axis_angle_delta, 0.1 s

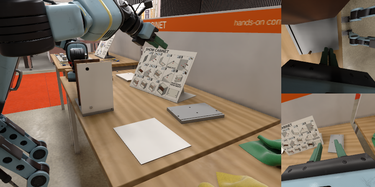R 592 -388 1084, 86 7 -50, 8 -100 0, 40. L 345 -1 804, -1 0 -100, -92 38 1, 5. Base. Camera 179 -988 1139, 45 83 -33, 88 -48 1

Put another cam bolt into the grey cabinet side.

right position: 0.1 0.0 0.0
left position: -0.1 0.2 -0.4; rotation: 0.00 0.00 -1.00 20.5; gripper: 0.0
